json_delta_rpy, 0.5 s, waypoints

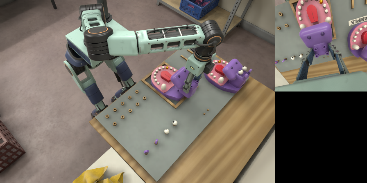R 553 102 130, 1 0 -100, 2 100 0, 57. Base. Camera 741 -418 865, -38 38 -85, 70 71 0

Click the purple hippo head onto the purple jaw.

{"arm": {"position": {"x": -34.6, "y": -1.1, "z": -7.3}, "rotation": {"roll": 0.0, "pitch": 0.7, "yaw": -0.5}, "grip": 0.34}, "base": {"forward": -0.1, "left": -0.1, "turn_left": 0.0}}
